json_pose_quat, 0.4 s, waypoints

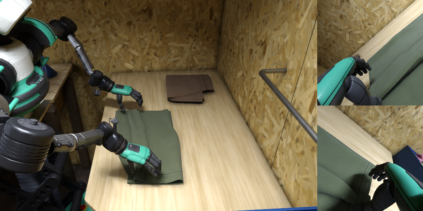R 469 -163 52, 14 -2 -99, 99 -7 14, 73, tips 15 3 125, 21 91 126, 4 91 126, -12 91 122, -27 89 109. L 402 257 54, 32 -1 -95, -95 6 -32, 73, tips 15 -3 124, 21 -91 125, 4 -91 125, -12 -92 122, -28 -93 108. Base. Camera 505 -849 773, 2 84 -54, 100 -4 -2
{"right": {"position": [0.469, -0.163, 0.052], "rotation": [0.055, 0.729, 0.681, 0.046], "gripper": 0.073, "thumb": [0.015, 0.003, 0.125], "index": [0.021, 0.091, 0.126], "middle": [0.004, 0.091, 0.126], "ring": [-0.012, 0.091, 0.122], "little": [-0.027, 0.089, 0.109]}, "left": {"position": [0.402, 0.257, 0.054], "rotation": [0.113, -0.676, 0.719, -0.114], "gripper": 0.073, "thumb": [0.015, -0.003, 0.124], "index": [0.021, -0.091, 0.125], "middle": [0.004, -0.091, 0.125], "ring": [-0.012, -0.092, 0.122], "little": [-0.028, -0.093, 0.108]}, "base": [0.000, 0.000, 0.000]}

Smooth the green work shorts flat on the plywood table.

{"right": {"position": [0.467, -0.158, 0.054], "rotation": [0.050, 0.729, 0.681, 0.042], "gripper": 0.077, "thumb": [0.015, 0.000, 0.125], "index": [0.021, 0.093, 0.126], "middle": [0.004, 0.093, 0.126], "ring": [-0.012, 0.094, 0.122], "little": [-0.028, 0.095, 0.107]}, "left": {"position": [0.404, 0.255, 0.056], "rotation": [0.106, -0.677, 0.720, -0.108], "gripper": 0.077, "thumb": [0.015, 0.000, 0.124], "index": [0.021, -0.094, 0.125], "middle": [0.004, -0.094, 0.125], "ring": [-0.012, -0.094, 0.122], "little": [-0.028, -0.094, 0.108]}, "base": [-0.001, 0.000, 0.000]}
